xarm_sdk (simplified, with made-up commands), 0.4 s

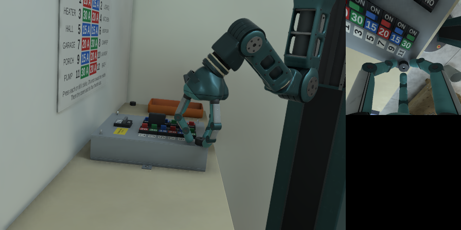R 376 -33 77, 0 0 -100, -74 67 1, 33, tips 0 -25 152, 21 12 152, -22 13 152. Base. Camera 901 513 300, -61 -76 -23, -79 60 10
arm.set_servo_cartesian([375.7, -33.1, 77.2, 179.6, 0.0, -132.3])
arm.set_gripper_position(191)
arm.move_thumb(0.0, -24.9, 152.4)
arm.move_index(21.5, 12.4, 152.3)
arm.move_middle(-21.7, 12.5, 152.4)
base.move(0.0, 0.0, 0.0)

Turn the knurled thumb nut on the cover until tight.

arm.set_servo_cartesian([376.3, -33.2, 78.2, 180.3, 0.4, -116.9])
arm.set_gripper_position(190)
arm.move_thumb(0.0, -25.6, 152.0)
arm.move_index(21.4, 12.2, 152.3)
arm.move_middle(-22.3, 13.4, 151.9)
base.move(-0.1, 0.0, 0.0)
